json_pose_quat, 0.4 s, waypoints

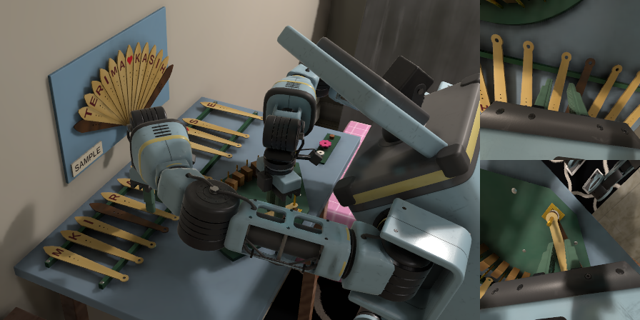R 391 42 838, 0 0 -100, -82 58 0, 19. L 646 144 844, 0 -1 -100, 0 100 -1, 30. Base. Camera 45 1042 1700, 33 -75 -57, -91 -42 3
{"right": {"position": [0.391, 0.042, 0.838], "rotation": [0.002, -0.459, 0.889, -0.002], "gripper": 0.019}, "left": {"position": [0.646, 0.144, 0.844], "rotation": [0.002, 0.000, -1.000, 0.006], "gripper": 0.030}, "base": [0.000, 0.000, 0.000]}

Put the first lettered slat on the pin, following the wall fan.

{"right": {"position": [0.391, 0.042, 0.834], "gripper": 0.013}}
